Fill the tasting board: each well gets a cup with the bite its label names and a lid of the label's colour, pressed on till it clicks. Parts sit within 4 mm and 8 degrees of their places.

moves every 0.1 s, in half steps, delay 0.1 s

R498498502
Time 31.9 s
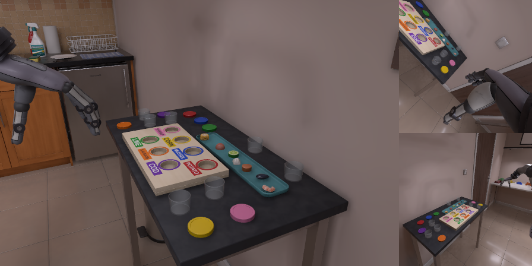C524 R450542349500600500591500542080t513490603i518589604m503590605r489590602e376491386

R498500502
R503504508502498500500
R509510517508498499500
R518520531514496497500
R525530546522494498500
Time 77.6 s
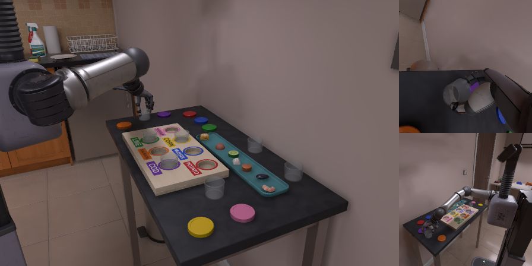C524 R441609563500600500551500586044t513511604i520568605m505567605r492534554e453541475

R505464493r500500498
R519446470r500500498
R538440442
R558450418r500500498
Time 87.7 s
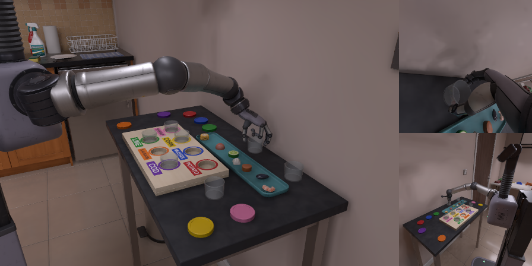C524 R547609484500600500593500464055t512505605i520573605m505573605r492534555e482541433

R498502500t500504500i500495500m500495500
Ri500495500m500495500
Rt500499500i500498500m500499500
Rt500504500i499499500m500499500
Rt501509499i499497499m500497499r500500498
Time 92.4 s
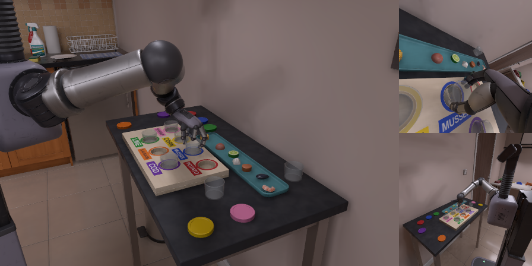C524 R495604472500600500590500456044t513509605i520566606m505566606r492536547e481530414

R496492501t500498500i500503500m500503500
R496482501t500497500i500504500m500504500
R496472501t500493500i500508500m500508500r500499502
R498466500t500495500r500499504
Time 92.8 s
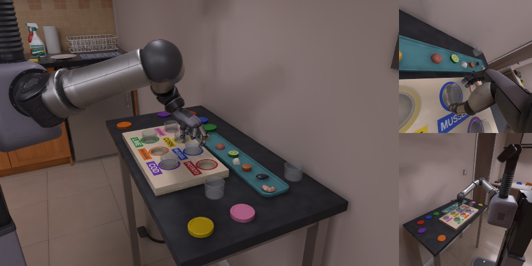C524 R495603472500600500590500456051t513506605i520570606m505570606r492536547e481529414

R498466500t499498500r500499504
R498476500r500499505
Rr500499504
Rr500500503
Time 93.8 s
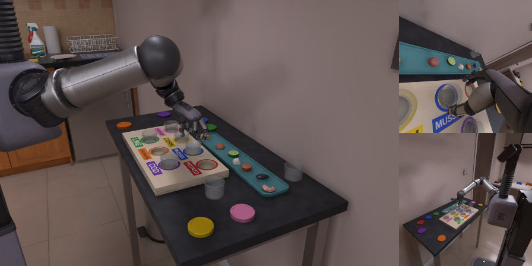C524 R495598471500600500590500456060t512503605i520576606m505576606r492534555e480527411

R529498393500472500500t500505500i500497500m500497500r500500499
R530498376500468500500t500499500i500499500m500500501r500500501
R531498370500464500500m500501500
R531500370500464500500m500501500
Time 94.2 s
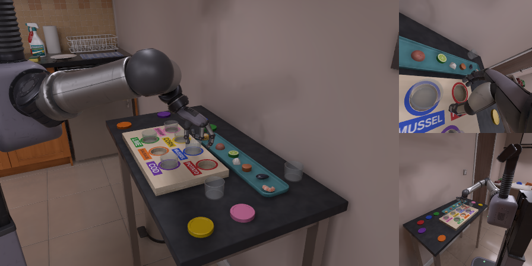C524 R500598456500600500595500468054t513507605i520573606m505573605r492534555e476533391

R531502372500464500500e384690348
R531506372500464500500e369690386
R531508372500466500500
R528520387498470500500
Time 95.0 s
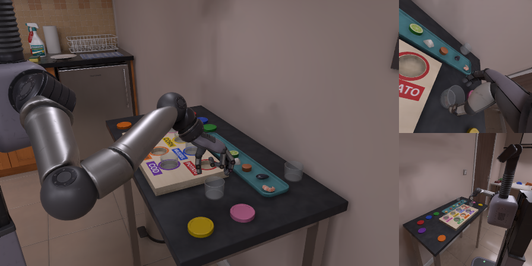C524 R509601421500600501600500502056t512505605i520573606m505574605r492534556e444574359

hold
hold
hold
hold
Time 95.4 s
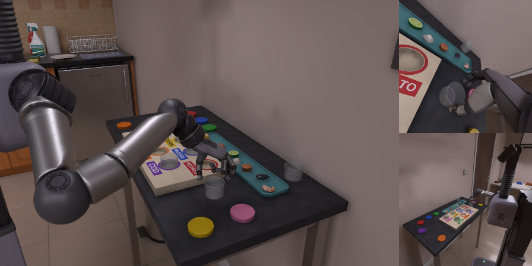C524 R509603419500600500600500503056t512505605i520573606m505574605r492534556e443575358

hold
hold
hold
hold
R501498504
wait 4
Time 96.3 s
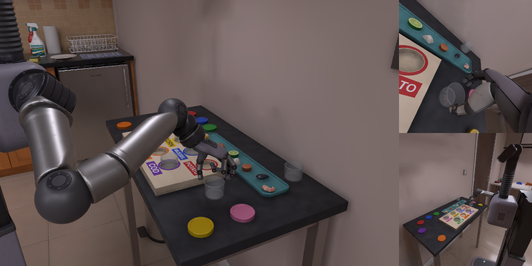C524 R510603420500600500600500503056t512505605i520573606m505574605r492534556e443575358

R500502502
R500506502
R501510504
R498512502
R498514502
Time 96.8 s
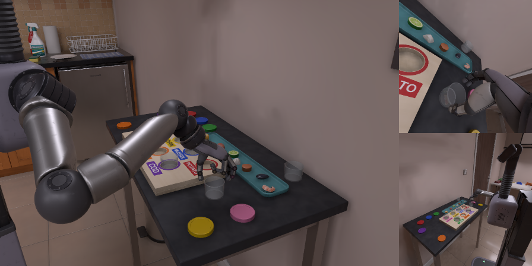C524 R510604420500600500600500503056t512505605i520573606m505574605r492534556e443575358

R498514502
R498514502
R500514502
R500516500
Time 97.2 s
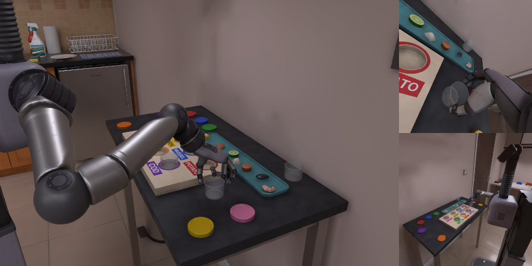C524 R510607420500600500600500503056t512505605i520573606m505574605r492534556e443575358

R500514500t500504500i500496500m500495500
R498510502
R498506502500498500500i500496500m500495500
Rt500503500i500495500m500495500
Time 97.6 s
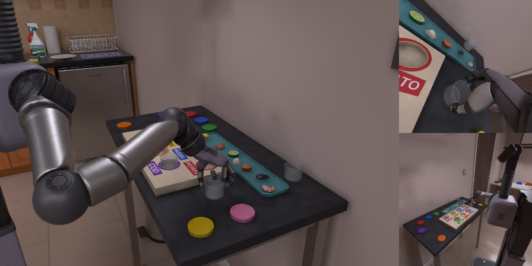C524 R510609420500600500600500503049t513508605i520570606m505570605r492534556e442575358

Rt500503500m500495500
Rt500499500i500500499m500499500
Rt500504500i500499500m500499500r500500499
Rt500509499i500497500m500497499r500500497
Rt501512499i500495500m500495499
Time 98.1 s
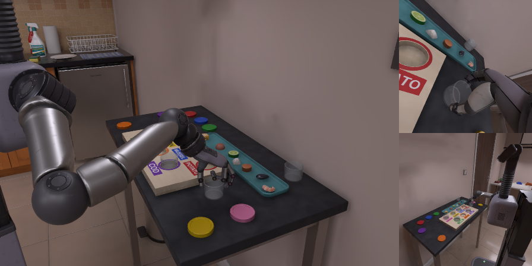C524 R510609420500600500600500504047t513508605i520568605m505568606r492534555e442575358

R498488502500502500500
R499466504500504500500t500512499i499493500m500492499r500500498
R487442519500510500500i499493499r500500498e524492510
R469420540500516500500r500500498
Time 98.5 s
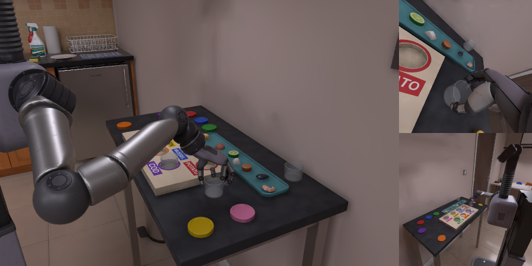C524 R510607420500600500600500502044t513510605i520567606m505567606r492534552e443575358

R457422573500522500500r500500498
R452438602498526500500
R449460621498528500500r500500498
R444478626498528500500
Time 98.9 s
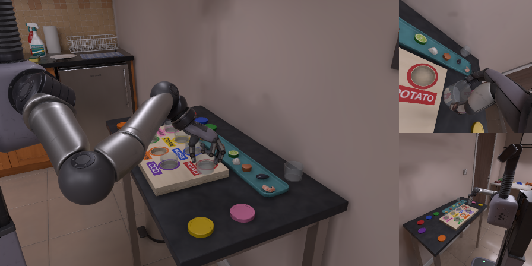C524 R503596432500600501600500491044t513510605i520566605m505566606r492534550e453568362

R433490624500528500500
R420496618500526500500r500501498
R407500611500526500500
R393500603500526500500e546390671
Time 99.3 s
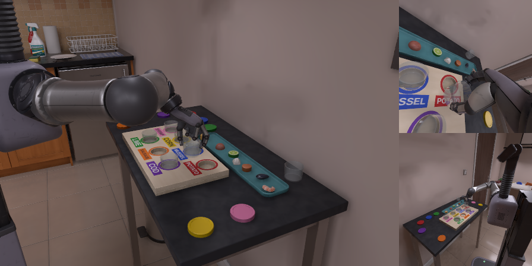C524 R493594451500600500597500477044t513510605i520566605m505566606r492534548e471540379

R385504594500526500500
R378506588500526500500r500501499
R390516577500524500500
R416530564502520500500
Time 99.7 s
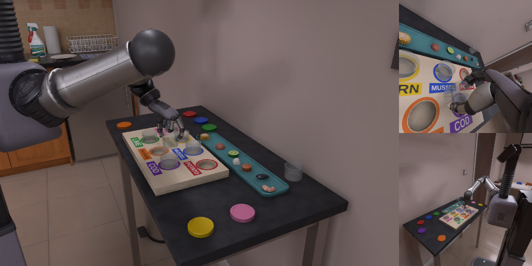C524 R476594466500600499593500463044t513510605i520566605m505566606r492535547e478524406

R445538545502516500500
R472534525
R488524510
hold
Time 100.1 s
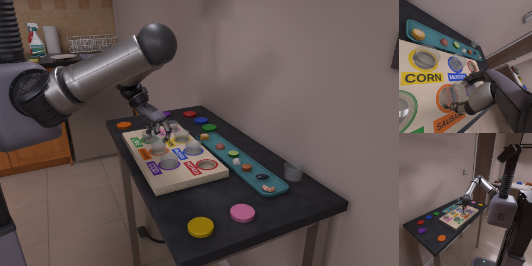C524 R467600473500600500589500455044t513510605i520566605m505566606r492536546e477522424

hold
hold
hold
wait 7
R498500500
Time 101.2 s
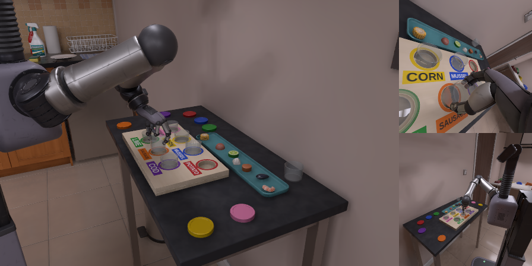C524 R467601473500600500589500455044t513510605i520566605m505566606r492536546e478523425

R498504500
R498510500
R498512500
R498514500
R498514500
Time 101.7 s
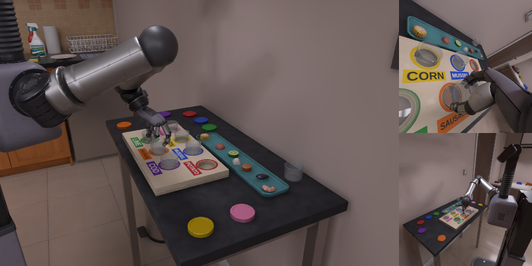C524 R467603473500600500589500455044t513510605i520566605m505566606r492536546e478523426

R498516500
R498516500
R498514500
R498512500
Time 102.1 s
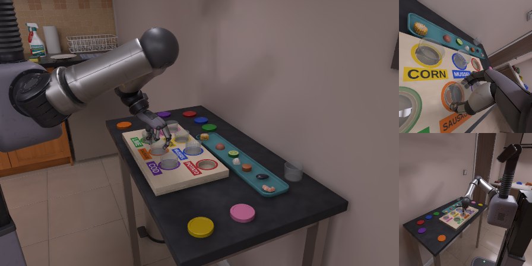C524 R467605473500600500589500455044t513510605i520566605m505566606r492536546e478524427

hold
hold
hold
Rt501511499i500495500m500495499
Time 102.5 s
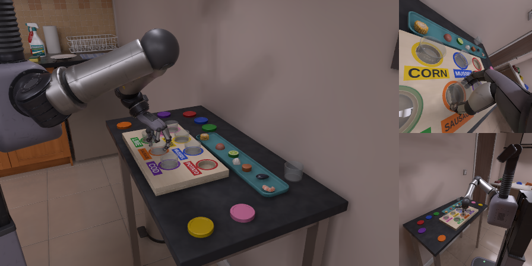C524 R467606473500600500589500455044t513510605i520566605m505566606r492536546e478525428

R498498502t500504500i500498500m500498500
R498496502t500499500i500501500m500501500
R498492502t500498500i500502500m500502500
R498484500t500497500i500503500m500503500
R498474500t500496500i500504500m500504500
R498466500t500495500i500506500m500507500r500499503
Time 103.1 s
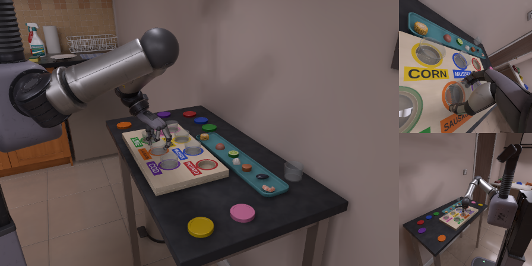C524 R467605473500600500589500455050t513506605i520569605m505569606r492536546e478525427

R498466500t500498500r500498505
R498476500r500498507
Rm500501500
Rr500500504
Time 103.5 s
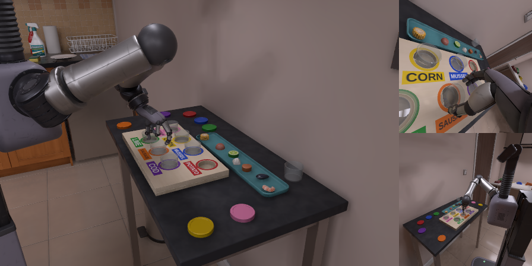C524 R467600473500600500589500455058t512504605i520574605m505575606r492533552e477522425

hold
hold
R519498494t500502500i500499500m500499499
R544498486500498500500t500507500i499497500m500496499r500500499e510512455
R580498473t500501500i500499500m500499500r500500501
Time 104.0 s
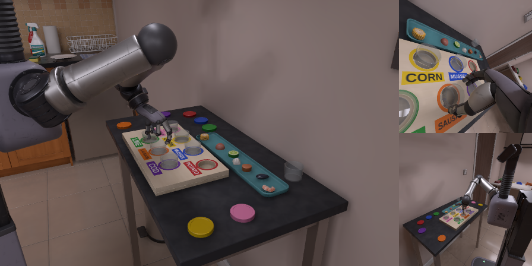C524 R467600473500600500589500455058t512504605i520574605m505575606r492534555e477522425

R609498464500496500500i500501500
R628500458r500500501
R636500454500496500500
R638498454498496500500
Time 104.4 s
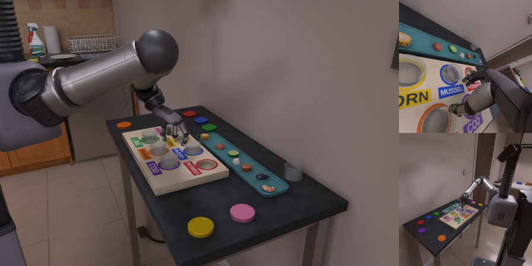C524 R483600468499600500590501456055t512506605i520574605m505574605r492534556e479525412

R638498454500496498500
R638498454500496498500
R640500454500496498500
R640498454500496498500e497526464
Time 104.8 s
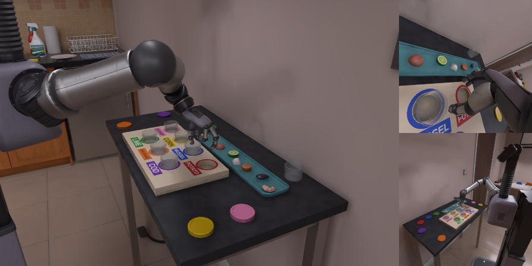C524 R505600461499600500591501458056t512505605i520574605m505574606r492534556e478529400

R640498454500494498500
R640498454
R638498452500496498500
R638498454500496498500
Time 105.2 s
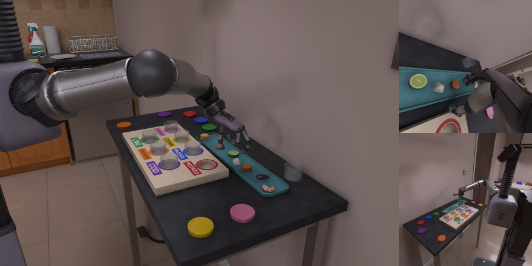C524 R527600453499600500592501461056t512505605i520574605m505574606r492534556e478532396

R638498456500496498500
R640498456500496498500
R636498456500496498500
R617504464500496498500
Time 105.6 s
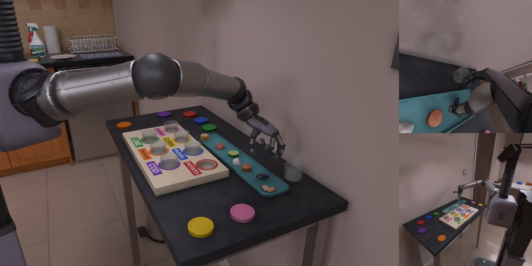C524 R550600446499600500593501462056t512505605i520574605m505574606r492534556e480534400

R593510473502496498500
R558514485
R529516495
hold
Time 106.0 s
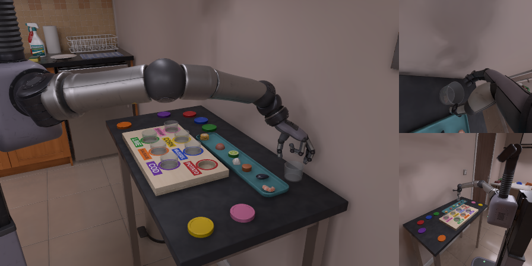C524 R567602440499600500593501464056t512505605i520574605m505574606r492534556e483539408

hold
hold
R496500501
hold
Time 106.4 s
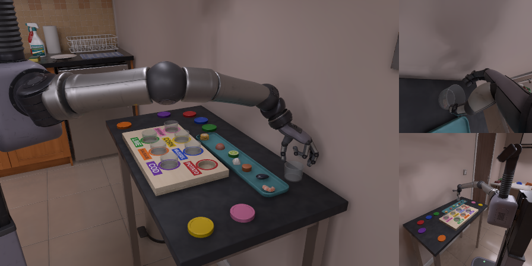C524 R568603440500600500593500464056t512505605i520574605m505574606r492534556e483540410

hold
hold
hold
R494498501
R488500502
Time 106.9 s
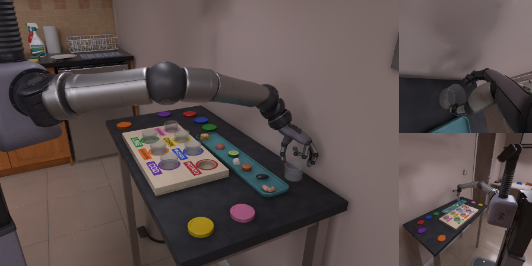C524 R568604440500600500593500464056t512505605i520574605m505574606r492534556e483540410

R488504500
R490508500
R494512501
R496514501
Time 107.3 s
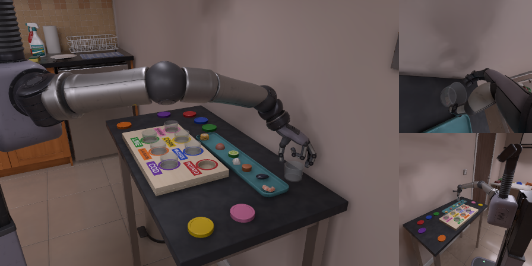C524 R567605440500600500593500464056t512505605i520574605m505574606r492534556e483540409

R496514501
R498512500
R498512500
R498512500t500503500i500496500m500496500
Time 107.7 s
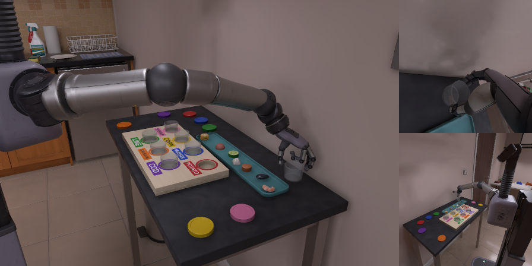C524 R567607440500600500593500464056t512505605i520574605m505574606r492534556e483541409

R498510500t500504500i500495500m500495500
R498508500i500495500m500495500
Rt500504500i500495500m500495500
Rt500504500i500495500m500495500
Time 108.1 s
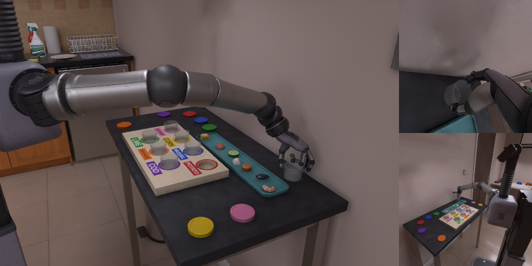C524 R567609440500600500593500464048t512508605i520569605m505569606r492534556e483542410

Rt500499500i500499500m500499500
Rt500504500i500499500m500498499r500500499
Rt501510499i499497500m500497499r500500497
Rt501513499i499495500m500495499
R496494501r500500497
R494478501t500512499i500493499m500493499r500500498
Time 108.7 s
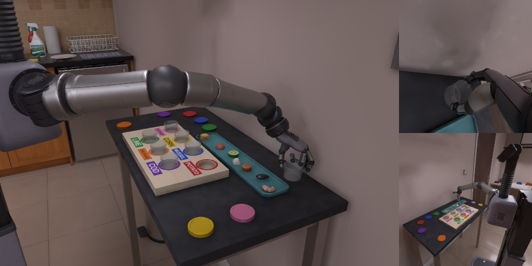C524 R567609440500600500593500464045t513510605i520567606m505568605r492534554e483542410

R486458503r500500498
R456442506498502500500r500500498
R419440511498504500500r500500498
R387454515500506500500
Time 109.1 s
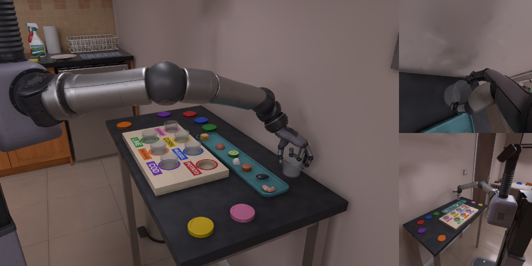C524 R565605441500600500593500464043t512510605i520566605m506567605r492534551e482539407

R368472520500506500500r500501498e473480420
R360486522500506500500
R358494522500506500500
R356496523500506500500r500501499
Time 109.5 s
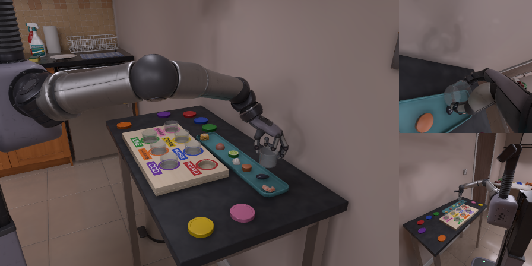C524 R546599443500600500592500461043t512510605i520566605m506567605r492535549e478534395

R356498523500506500500
R356498523500506500500
R359498520500506500500
R375500517498506502500
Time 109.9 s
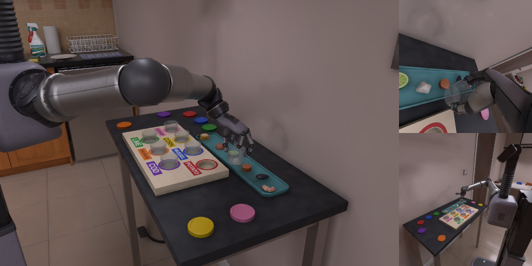C524 R524599447501600500591499458043t512510605i520566605m506567605r492535548e476534388

R399504515498506502500
R433510510
R465512507
R484510503
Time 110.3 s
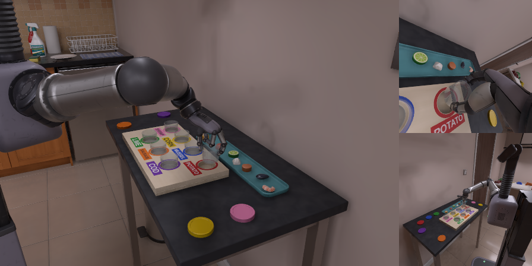C524 R507599449500600500590500456043t512510605i520566605m506567605r492536548e475534388

R494506501
Rt502512499r500501499
hold
hold
